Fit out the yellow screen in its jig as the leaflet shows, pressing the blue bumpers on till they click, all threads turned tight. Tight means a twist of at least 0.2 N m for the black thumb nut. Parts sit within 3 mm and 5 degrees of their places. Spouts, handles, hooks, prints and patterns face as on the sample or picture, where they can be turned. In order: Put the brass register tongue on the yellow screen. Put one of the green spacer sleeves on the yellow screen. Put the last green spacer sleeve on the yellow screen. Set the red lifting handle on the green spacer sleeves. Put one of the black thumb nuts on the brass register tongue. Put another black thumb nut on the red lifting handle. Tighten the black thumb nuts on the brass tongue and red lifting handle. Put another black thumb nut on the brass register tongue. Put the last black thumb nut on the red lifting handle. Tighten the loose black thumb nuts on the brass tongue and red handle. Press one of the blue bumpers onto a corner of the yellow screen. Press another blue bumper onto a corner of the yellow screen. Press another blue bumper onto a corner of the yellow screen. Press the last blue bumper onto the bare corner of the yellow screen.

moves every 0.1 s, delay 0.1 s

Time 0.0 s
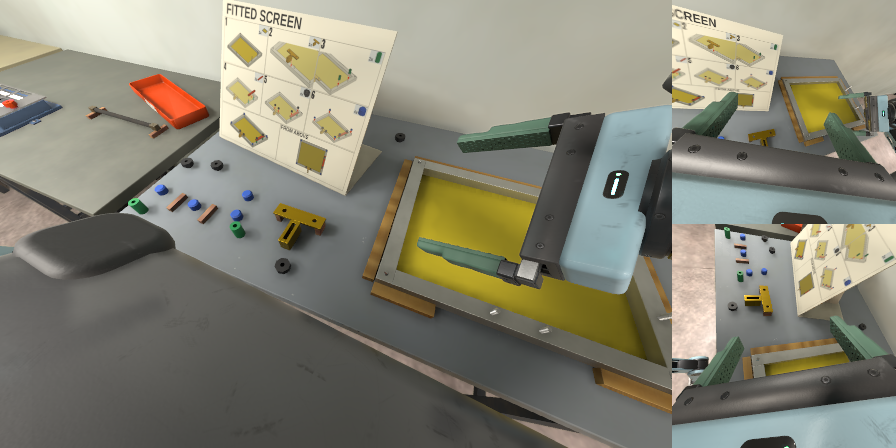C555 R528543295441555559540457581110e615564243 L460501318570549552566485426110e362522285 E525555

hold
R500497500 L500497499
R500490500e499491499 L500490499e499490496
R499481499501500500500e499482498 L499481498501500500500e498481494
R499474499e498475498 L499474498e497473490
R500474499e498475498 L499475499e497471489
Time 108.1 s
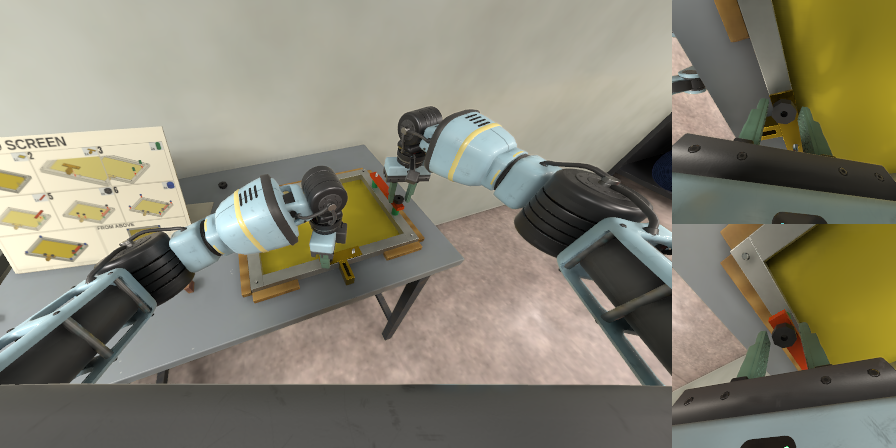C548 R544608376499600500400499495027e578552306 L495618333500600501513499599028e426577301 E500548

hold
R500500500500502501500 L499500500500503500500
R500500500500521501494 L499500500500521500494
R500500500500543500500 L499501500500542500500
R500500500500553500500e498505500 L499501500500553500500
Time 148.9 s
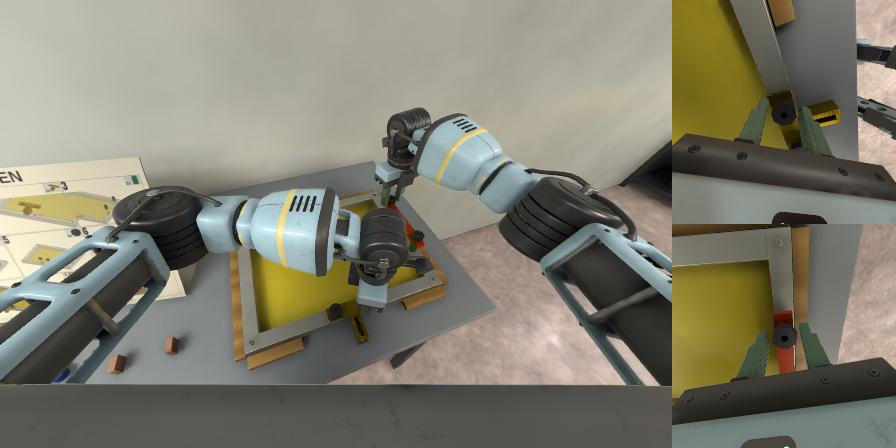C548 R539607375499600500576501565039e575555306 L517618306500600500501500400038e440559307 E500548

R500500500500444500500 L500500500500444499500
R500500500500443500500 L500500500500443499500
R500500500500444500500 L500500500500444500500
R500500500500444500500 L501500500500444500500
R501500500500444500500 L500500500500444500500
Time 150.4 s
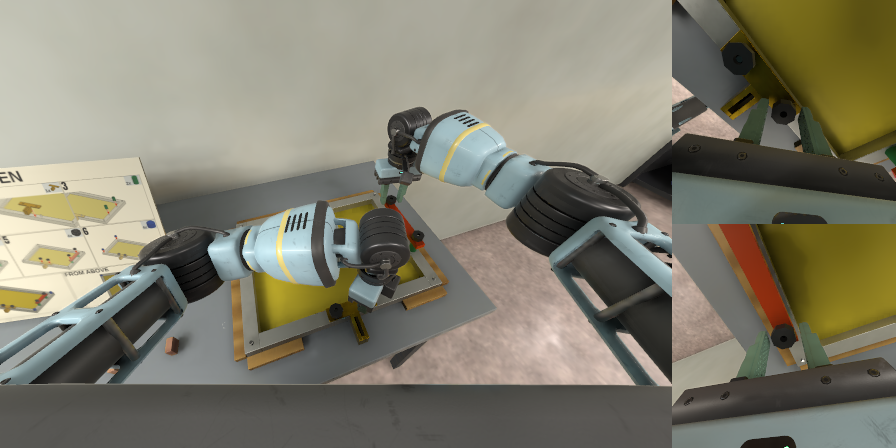C548 R539608375498600501401499484039e576552307 L517618306500600501550499586038e441575302 E500548

R500500500500500500484 L500500500500500500484
hold
hold
R500500500
R500500500500512500500 L500500500500513500500
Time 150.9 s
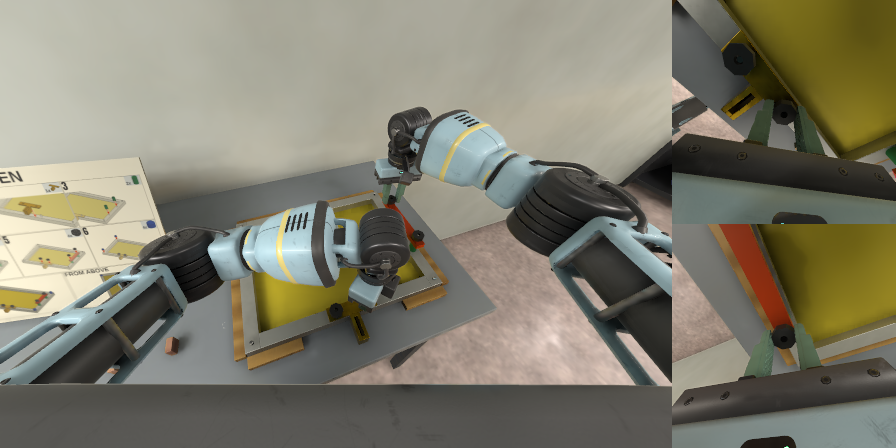C548 R539608375498600501401499484027e576552307 L517618305500600500550500586027e441575302 E500548

R500500500500535500494 L500500500500535500494
R500500500500551500500 L500500500500551500500
R500500500500555500500 L500500500500555500500
R500500500500556500500 L500500500500556500500
R500500500500557500500e498505499 L500500500500557500500
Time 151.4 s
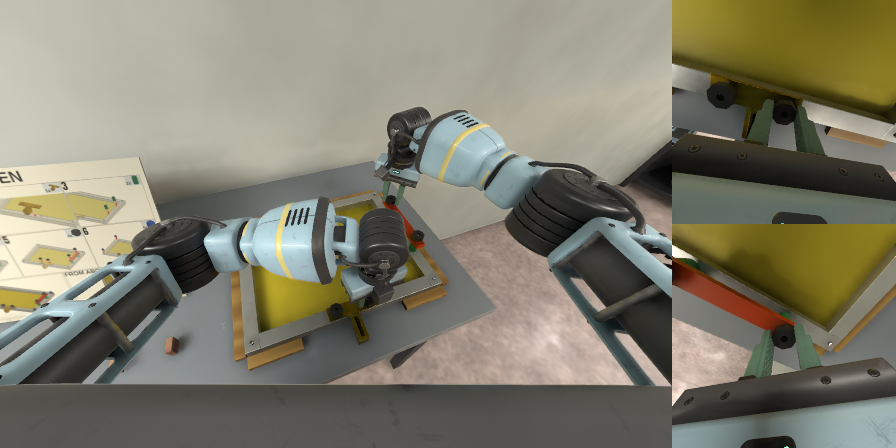C548 R539608375499600500423499563027e576552307 L517618305501600500598499519027e440569305 E500548

R500500500500557501500 L500500500500557501500
R500500500500557501500 L500500500500556501500
R500500500500556500500 L500500500500556500500
R500500500500556500500 L500500500500557500500
R500500499500557500500 L500500500500557501500
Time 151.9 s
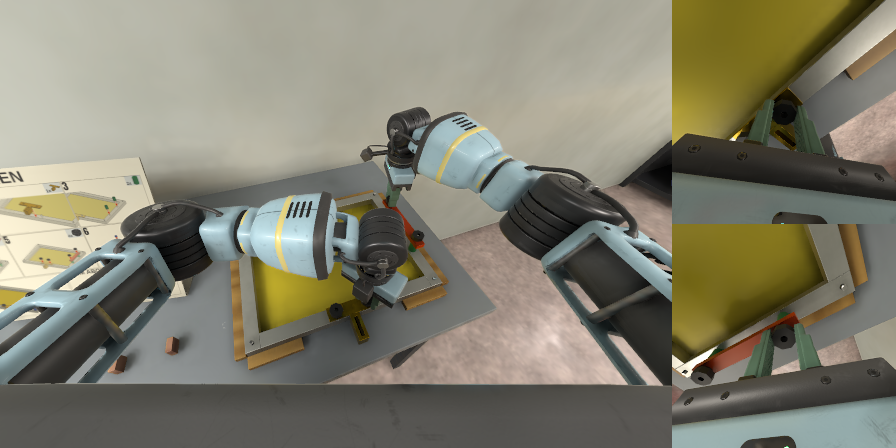C548 R539608375499600500516500599027e575554306 L517618306501600500565500424027e440563306 E500548

R500500499500557500500 L500500500500557501500
R500500499500548500500 L500500500500548500500
R500500499500533500500 L500500500500533500500
R500500499500523500500 L500500500500523500500
R500500499500519500500 L500500500500519500500
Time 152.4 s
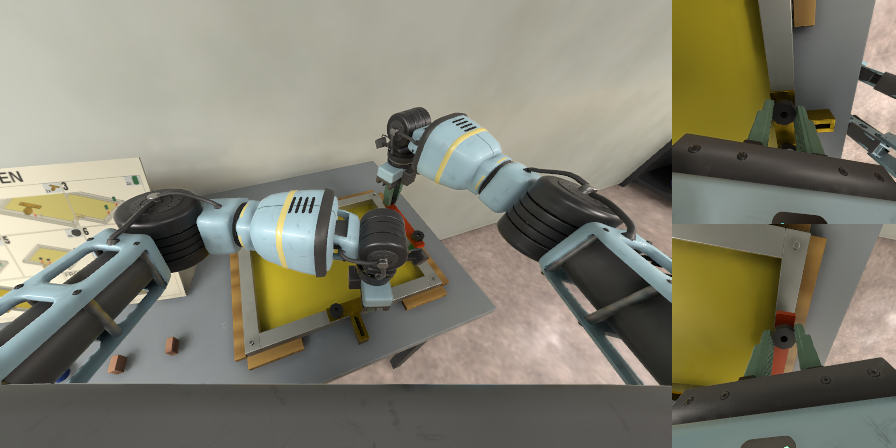C548 R539608375499600500580501560027e575555306 L517618305500600500495500400027e440559307 E500548

R500500499500519500500 L500500500501518500500
R500500499500519500500 L500500500501519500500
R500500499500527500500 L500500500500527500500
R500500499500541500500 L500500500500542500500
R500500499500552500500 L500500500500552500500
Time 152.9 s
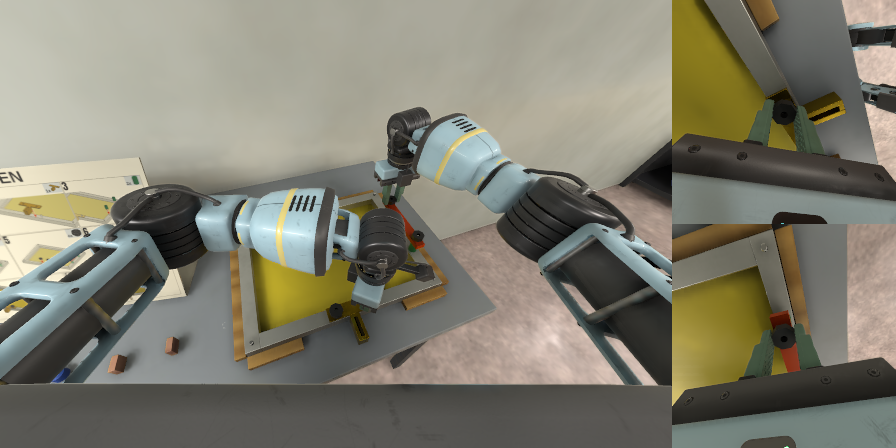C548 R539608375499600500599501514027e574555306 L517618305501600500447500415027e440557308 E500548

R500500499500555500500 L500500500500555500500
R500499499500556500500 L500500500500556500500
R499499499500557500500 L500499500500557500500
R499499499500556500500 L500499500500557500500
R499499499501556500500 L500499500501556500500
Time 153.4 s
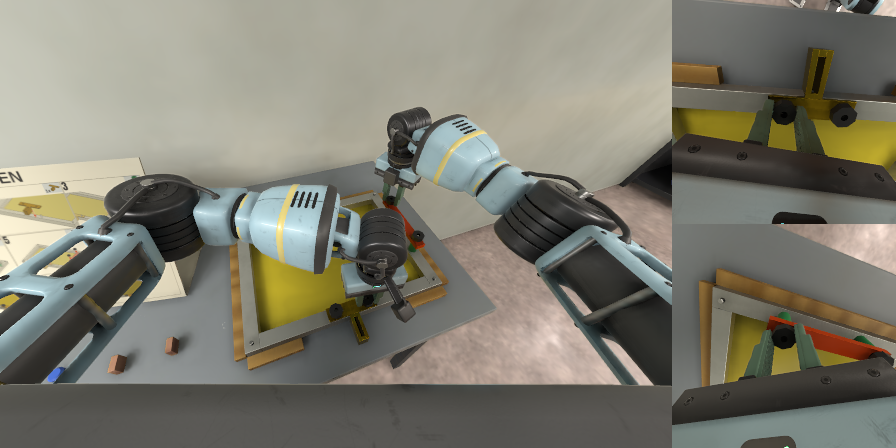C548 R539608375499600500562501422027e574557306 L517618305501600500400501502027e440554308 E500548

R499499499501557500500e499507499 L500499500500556500500
R499499499500556500500 L500499500500556500500
R499499500500556500500 L500499501500557500500
R499499500500556500500 L500499501500556500500
R499499500500544500500 L500499500500544500500
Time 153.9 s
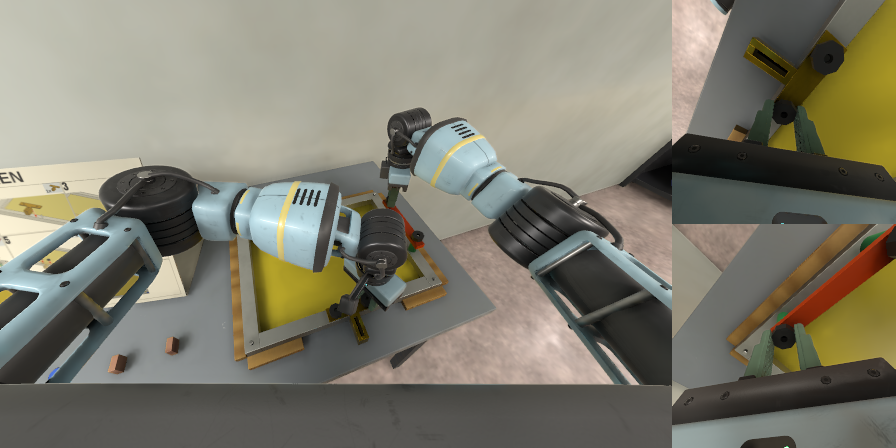C548 R539608375499600500463499407027e573559306 L517619306501600500452500588027e441551309 E500548

R499499500500521500500 L500499500501521500500
L500499500501506500500
hold
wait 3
R499499500501500500500 L500498500
hold
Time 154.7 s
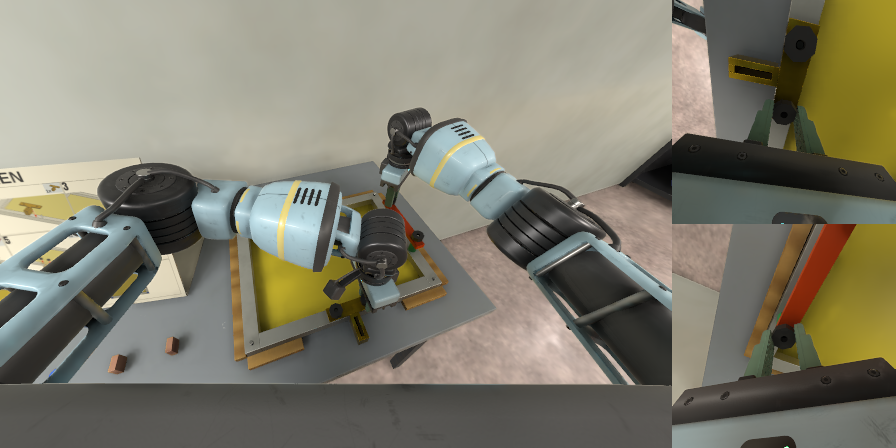C548 R539608375498600500446499416027e573560306 L517619305500600500470500595027e441551308 E500548

hold
R499499500501500500512 L500498500500500500512
hold
hold
hold
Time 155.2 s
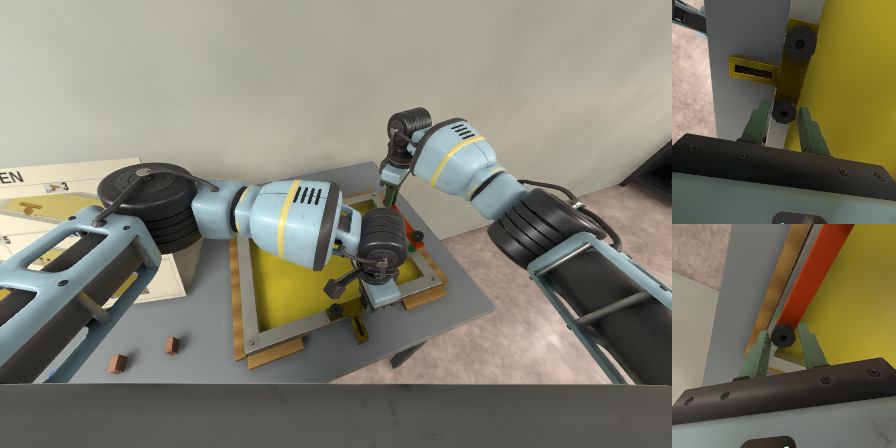C548 R538607375498600500446499416039e573560306 L518618306501600500470500595039e441550309 E500548

R501501500500496499500 L500501500501496500500
R501501500500477500500 L500500500501477500500
R500500500500456500500 L500500500500456500500
R501500500500446500500 L500500500499446500500
R500499500500444500500 L500500500500444500500
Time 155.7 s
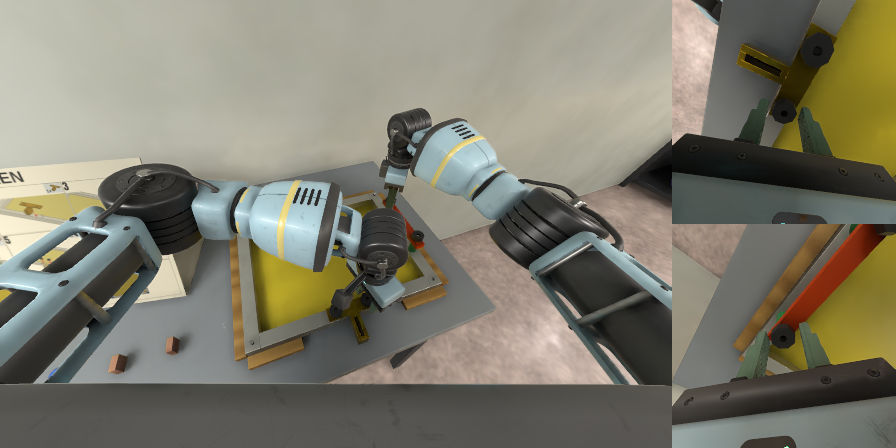C548 R539608375499600500487500401039e574559306 L518618306500600501432500573039e441552308 E500548

R500500501500444500500 L500500500500444500500
R500500500500444500500 L500500500500444499500
R500500500500443500500 L500500500500443499500
R500499500500444500500 L500500500500444500500
R500499500500445500500 L500500500500445500500e501503500
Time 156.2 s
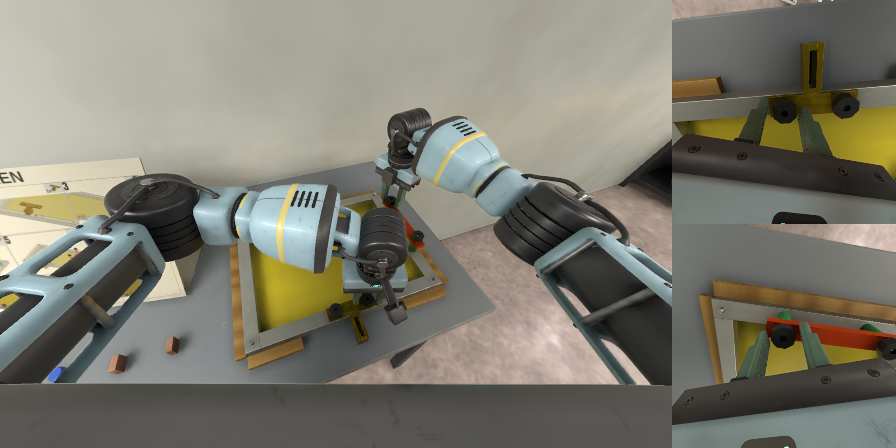C548 R539608375499600500579501439039e574557306 L518618305501600500402501478039e440555308 E500548

R500500500500444500500 L500500500500444500500
R500500500500444500500 L500500500500444500500
R500499500500443500500 L500500500500443500500
R500500500500443500500 L500500500500443500500
R500500501500444500500 L500500500501444500500
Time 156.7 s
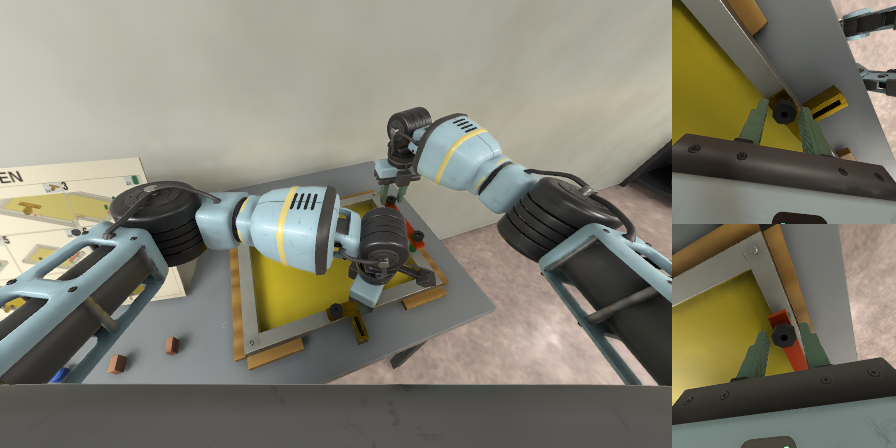C548 R539608375499600500592501538039e575555306 L518618305500600500470500404039e440558307 E500548

R500500501500444500500 L500500500501444500500
R500500500500443500500 L500500500500443500500
R500500499500444500500 L500500500500444499500
R500499500500444500500 L500500500500444500500
R501500500500444500500 L500500500500444500500
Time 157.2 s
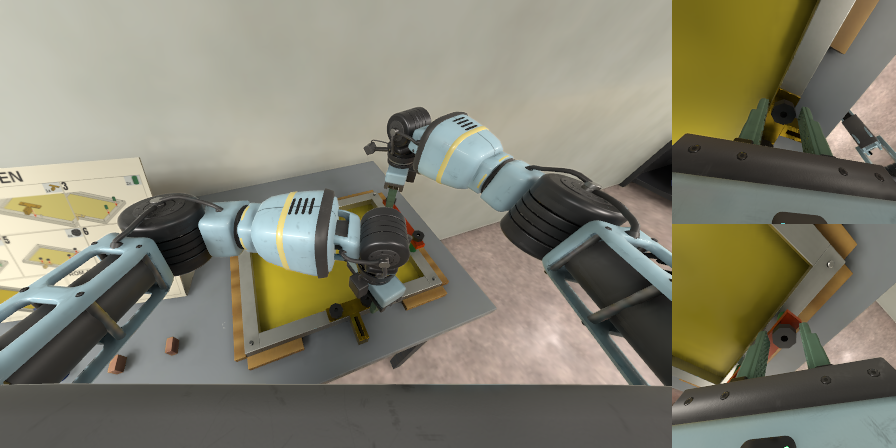C548 R538608375499600500513500599039e575553306 L517618305500600500568500427039e440563306 E500548

R500500500500444500500 L500500500500444500500
R500500500500444500500 L500500500500444500500
R500499501500444500500 L500500500500444500500
R500500500499444500500 L500500500501444500500
R500500500499444500500 L500500500501444500500
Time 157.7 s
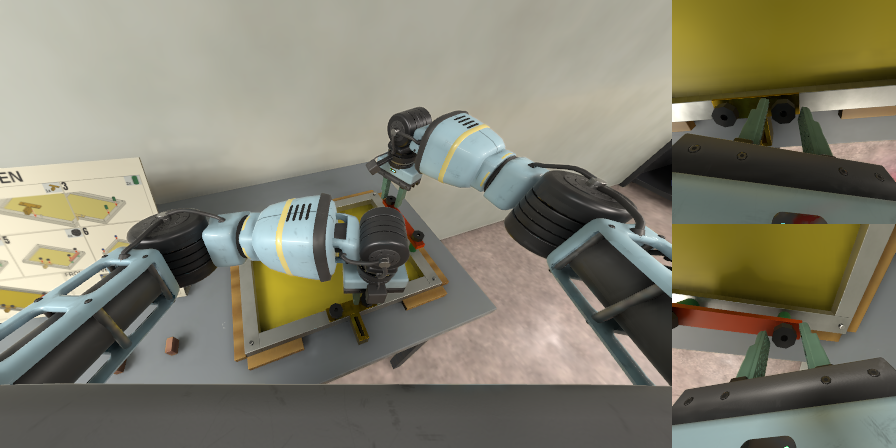C548 R539607375499600501421499561039e576552307 L517618306500600500598500522039e440569304 E500548

R500500500500443500500 L501500500500444499500
R500500500500448500500 L500500500500448500500
R500500500500467500500 L500500500500467500500
L500500500500488500500
L500500500
